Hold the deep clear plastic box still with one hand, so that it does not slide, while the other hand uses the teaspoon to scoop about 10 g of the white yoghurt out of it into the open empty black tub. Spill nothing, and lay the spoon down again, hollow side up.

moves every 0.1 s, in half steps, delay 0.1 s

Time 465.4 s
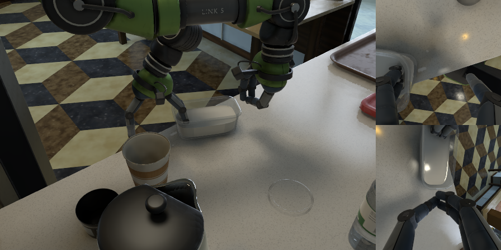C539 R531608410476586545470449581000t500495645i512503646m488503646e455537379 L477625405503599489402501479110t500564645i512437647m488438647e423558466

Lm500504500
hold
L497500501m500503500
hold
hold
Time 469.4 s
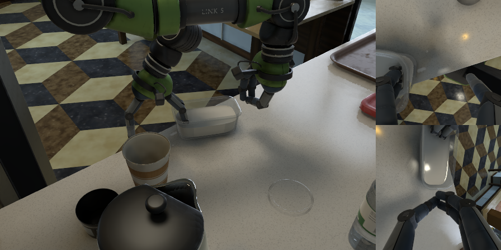C539 R531608410476586545470449581000t500495645i512503646m488503646e455537379 L477626405504599489402501478110t500564645i512437647m488436646e423558466

hold
hold
Lm500503502
hold
hold
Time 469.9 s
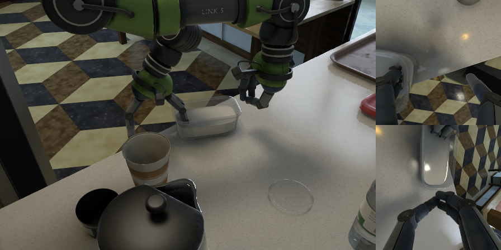C539 R531608410476586545470449581000t500495645i512503646m488503646e455537379 L477626405504599489402501478110t500564645i512437647m488437646e423558466

hold
hold
hold
hold
hold
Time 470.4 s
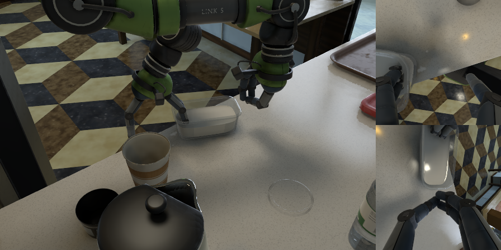C539 R530608410476586545470449581000t500495645i512503646m488503646e455537379 L477626405504599489402501478110t500564645i512437647m488437647e423558466

Lm500503500
hold
hold
L500504500
L500502500
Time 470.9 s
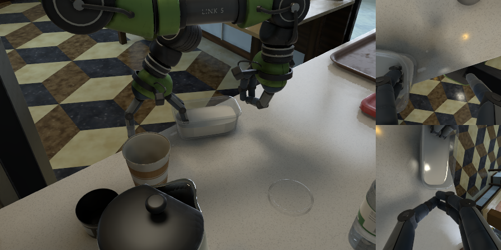C539 R531608410476586545470449581000t500495645i512503646m488503646e455537379 L477626405504599489402501478110t500564645i512437647m488437646e423558466

L500502500m500503501
L500502500
L500502500
L500500500
hold
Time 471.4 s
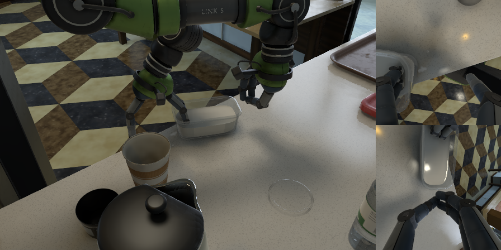C539 R530608410476586545470449581000t500495645i512503646m488503646e455537379 L477626405504599489402501478109t500564645i512437647m488438647e423558466

Lm500501501
hold
hold
Lm500500501
Lm500499500
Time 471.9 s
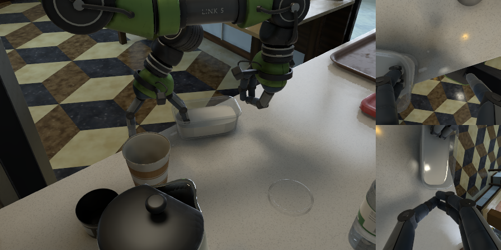C539 R531608410476586545470449581000t500495645i512503646m488503646e455537379 L477625405503599489402501478109t500564645i512437647m488439647e423558465

hold
L498496499500500500500
L498490499
L498486499499498502500
L496486498
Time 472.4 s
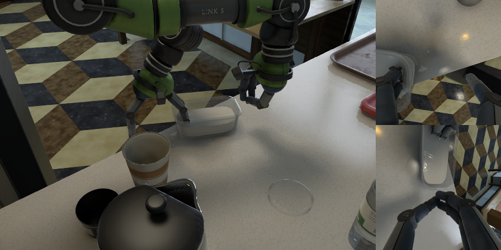C539 R531608410476586545470449581000t500495645i512503646m488503646e455537379 L477625405503599489402501478110t500564645i512437647m488437647e423558466

L493488496497494501500
L489492495497490501500
L488498497499488502500
L490504497
hold
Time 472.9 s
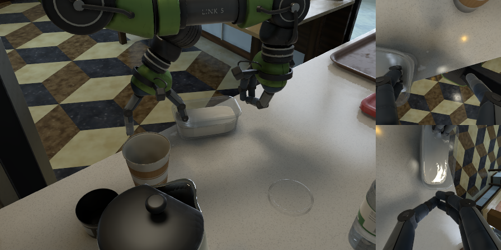C539 R531608410476586545470449581000t500495645i512503646m488503646e455537379 L476623404503599488404499473110t500564645i512437647m488437647e422558466

hold
hold
Lm500500499
hold
L498500499
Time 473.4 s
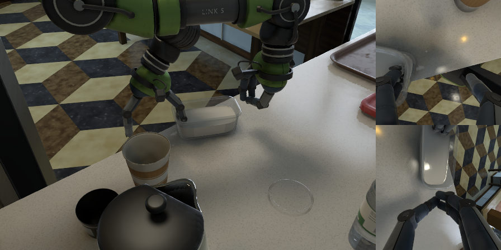C539 R531608410476586545470449581000t500495645i512503646m488503646e455537379 L475623404503599488404499472110t500564645i512437647m488437647e422558467

hold
L498502499
hold
L499502502
L499502502
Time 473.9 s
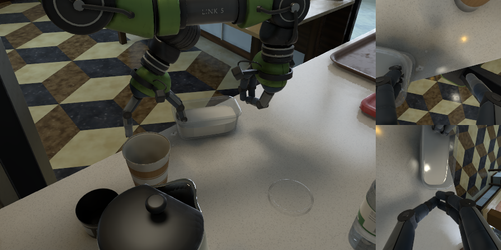C539 R531608410476586545470449581000t500495645i512503646m488503646e455537379 L475624404503599488404499472110t500564645i512437647m488437646e422558467

L497504501
L498504499
L498504499
Lm500500501
L497502501
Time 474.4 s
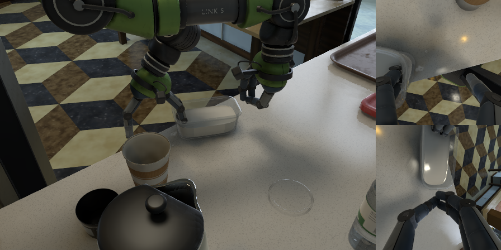C539 R531608410476586545470449581000t500495645i512503646m488503646e455537379 L476625404503599488404499472110t500564645i512437647m488437646e422558466

L497502501
L497504501
L498504499
L498504499
Lm500501500
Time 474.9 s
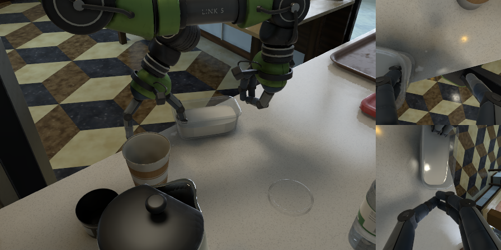C539 R531608410476586545470449581000t500495645i512503646m488503646e455537379 L476625404503599488404499472110t500564645i512437647m488436647e422558466

hold
hold
hold
hold
hold
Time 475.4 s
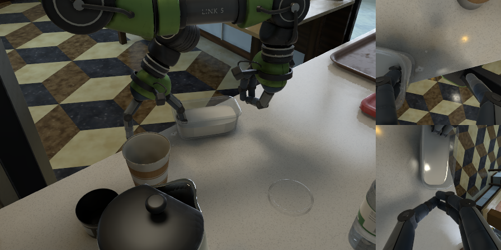C539 R531608410476586545470449581000t500495645i512503646m488503646e455537379 L476625404503599488404500472110t500564645i512437647m488437646e422558466

hold
Lm500502500
hold
hold
Lm500502501
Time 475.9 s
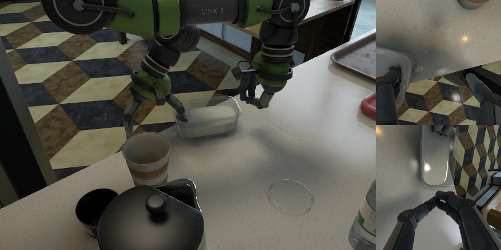C539 R531608410476586545470449581000t500495645i512503646m488503646e455537379 L476626404503599488404500472110t500564645i512437647m488436646e422558466

hold
hold
hold
hold
hold
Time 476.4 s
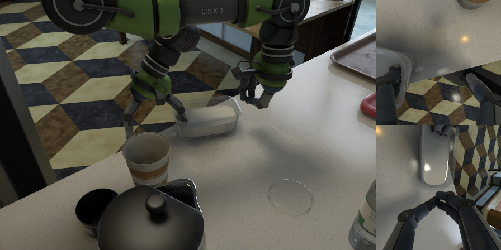C539 R531608410476586545470449581000t500495645i512503646m488503646e455537379 L476625404503599488404500472110t500564645i512437647m488436646e422558466

Lm500503501
hold
hold
hold
hold
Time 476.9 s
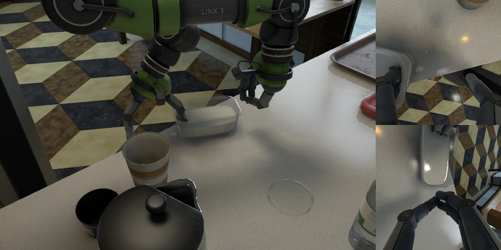C539 R531608410476586545470449581000t500495645i512503646m488503646e455537379 L476625404503599488404500472110t500564645i512437647m488437646e422558466

hold
hold
hold
hold
hold
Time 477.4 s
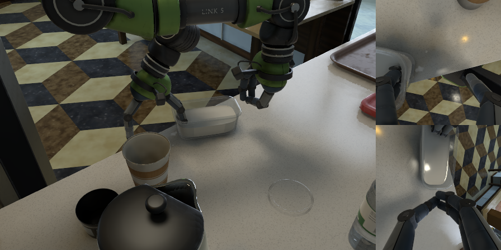C539 R531608410476586545470449581000t500495645i512503646m488503646e455537379 L476625404503599488404500472110t500564645i512437647m488437646e422558466

hold
hold
hold
hold
hold
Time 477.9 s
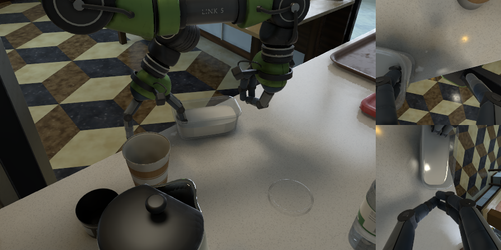C539 R531608410476586545470449581000t500495645i512503646m488503646e455537379 L476625404503599488404500472110t500564645i512437647m488437646e422558466

Lm500503502
hold
hold
hold
Lm500504500
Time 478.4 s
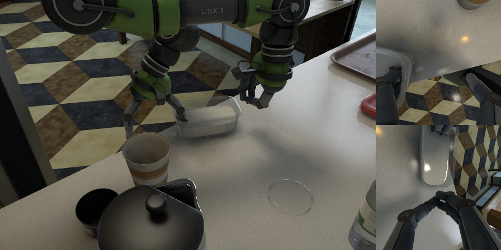C539 R530608410476586545470449581000t500495645i512503646m488503646e455537379 L476625404504599488404500472110t500564645i512437647m488437647e422558466

hold
hold
hold
L496500500
Lm500503501
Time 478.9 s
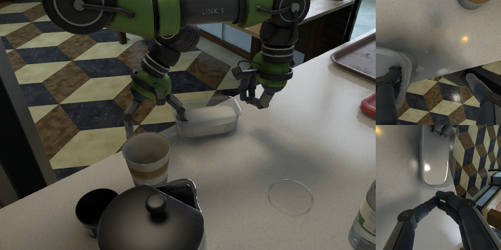C539 R531608410476586545470449581000t500495645i512503646m488503646e455537379 L476625404504599489404500472110t500564645i512437647m488437647e422558466

L496502500
hold
hold
hold
hold
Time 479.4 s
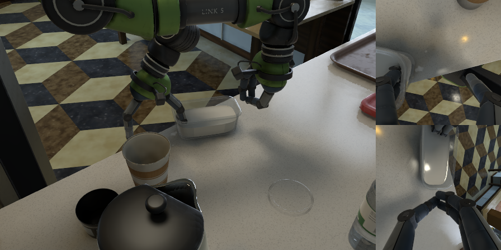C539 R531608410476586545470449581000t500495645i512503646m488503646e455537379 L476625404503599488404500472110t500564645i512437647m488437647e422558467

hold
hold
hold
hold
hold
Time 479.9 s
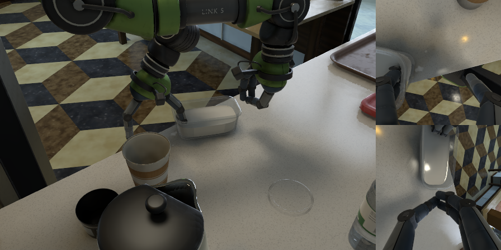C539 R531608410476586545470449581000t500495645i512503646m488503646e455537379 L476625404503599488404500472110t500564645i512437647m488437647e422558467

hold
hold
Lm500504501
hold
hold
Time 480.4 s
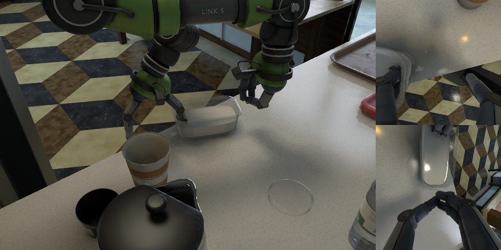C539 R531608410476586545470449581000t500495645i512503646m488503646e455537379 L476625404503599488404500472110t500564645i512437647m488437647e422558467

hold
hold
hold
hold
hold
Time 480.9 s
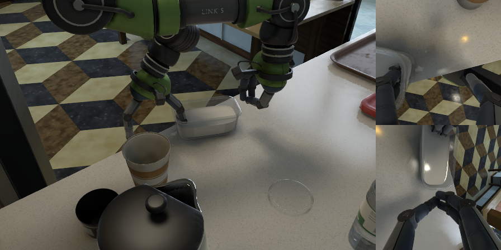C539 R531608410476586545470449581000t500495645i512503646m488503646e455537379 L476625404503599488404500472110t500564645i512437647m488437647e422558467

hold
hold
hold
hold
hold
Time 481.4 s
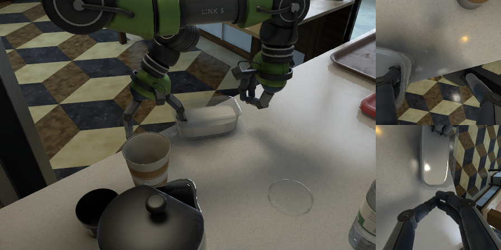C539 R531608410476586545470449581000t500495645i512503646m488503646e455537379 L476625404503599488404500472110t500564645i512437647m488437647e422558467

hold
hold
hold
hold
hold
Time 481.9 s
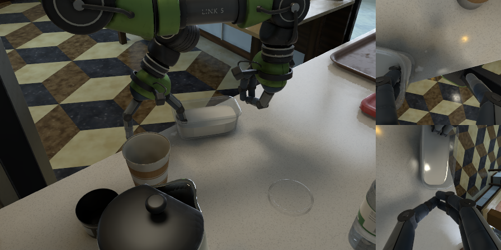C539 R531608410476586545470449581000t500495645i512503646m488503646e455537379 L476625404503599488404500472110t500564645i512437647m488437647e422558467

hold
hold
hold
hold
hold
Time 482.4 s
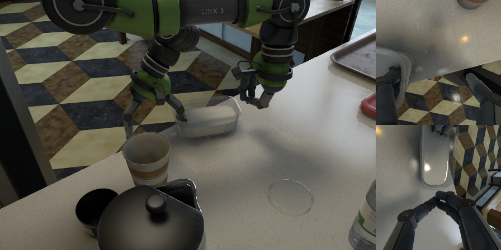C539 R531608410476586545470449581000t500495645i512503646m488503646e455537379 L476625404503599488404500472110t500564645i512437647m488437647e422558467

hold
hold
hold
hold
hold
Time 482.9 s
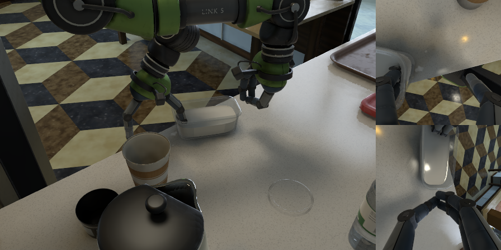C539 R531608410476586545470449581000t500495645i512503646m488503646e455537379 L476625404503599488404500472110t500564645i512437647m488437647e422558467

hold
hold
hold
hold
hold
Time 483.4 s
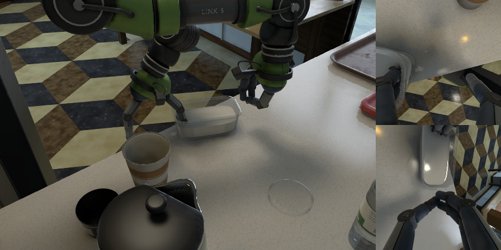C539 R531608410476586545470449581000t500495645i512503646m488503646e455537379 L476625404503599488404500472110t500564645i512437647m488437647e422558467

hold
hold
hold
hold
hold
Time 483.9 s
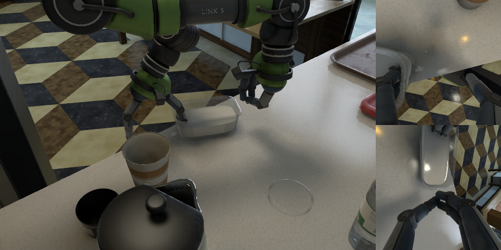C539 R531608410476586545470449581000t500495645i512503646m488503646e455537379 L476625404503599488404500472110t500564645i512437647m488437647e422558467

hold
hold
hold
hold
hold
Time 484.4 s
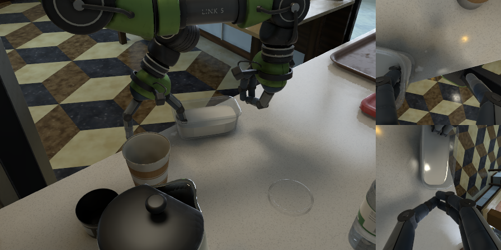C539 R531608410476586545470449581000t500495645i512503646m488503646e455537379 L476625404503599488404500472110t500564645i512437647m488437647e422558467

hold
hold
hold
hold
hold
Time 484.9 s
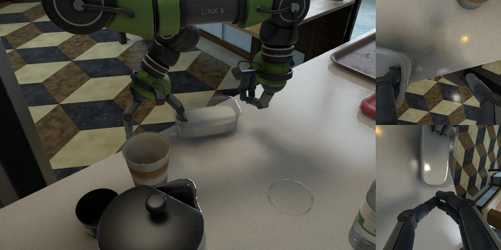C539 R531608410476586545470449581000t500495645i512503646m488503646e455537379 L476625404503599488404500472110t500564645i512437647m488437647e422558467

hold
hold
hold
hold
hold
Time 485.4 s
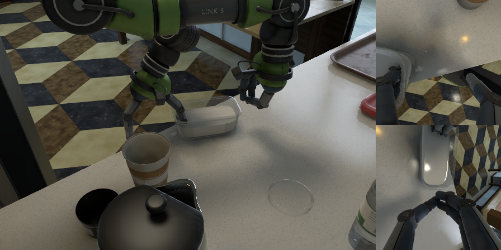C539 R531608410476586545470449581000t500495645i512503646m488503646e455537379 L476625404503599488404500472110t500564645i512437647m488437647e422558467

Lm500505501
hold
hold
hold
hold
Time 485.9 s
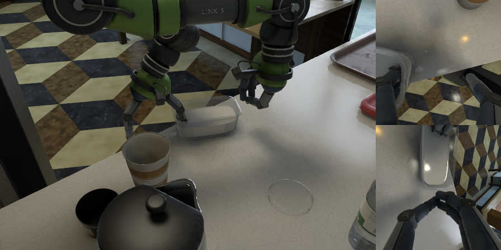C539 R531608410476586545470449581000t500495645i512503646m488503646e455537379 L476625404503599488404500472110t500564645i512437647m488437647e422558467

hold
Lm500504501
hold
hold
hold
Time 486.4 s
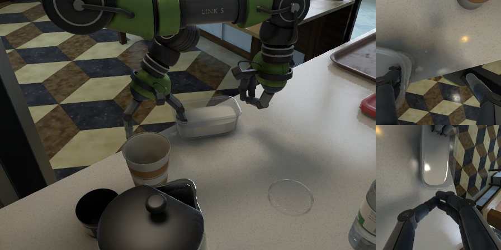C539 R531608410476586545470449581000t500495645i512503646m488503646e455537379 L476625404503599488404500472110t500564645i512437647m488437647e422558467

hold
hold
hold
hold
hold
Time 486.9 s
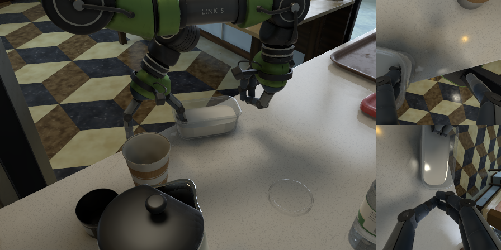C539 R531608410476586545470449581000t500495645i512503646m488503646e455537379 L476625404503599488404500472110t500564645i512437647m488437647e422558467

hold
hold
hold
hold
hold
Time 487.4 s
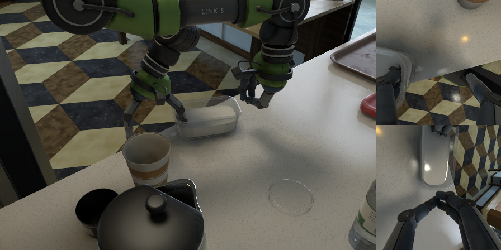C539 R531608410476586545470449581000t500495645i512503646m488503646e455537379 L476625404503599488404500472110t500564645i512437647m488437647e422558467

hold
L498502499
L500502500
L503500499
L504500500m500503501
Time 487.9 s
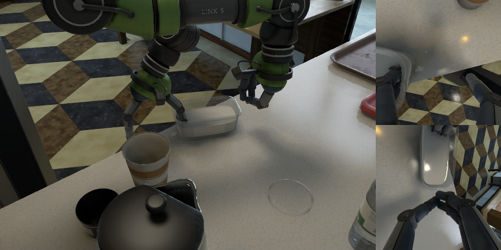C539 R531608410476586545470449581000t500495645i512503646m488503646e455537379 L476625404503599488404500472110t500564645i512437647m488437647e422558466

L504502500
L504502500
L504502500
L503500499m500499500
hold
